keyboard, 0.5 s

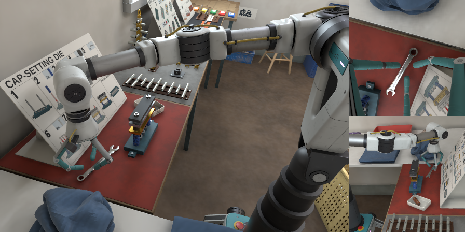R -198 603 495, 5 100 -3, -87 6 50, 36, tips 0 -25 167, 21 12 167, -21 12 167. Base. Camera 597, 6 60 80, 100 -9 0

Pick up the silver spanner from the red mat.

> d15 r2 w24 i1 q1 j1
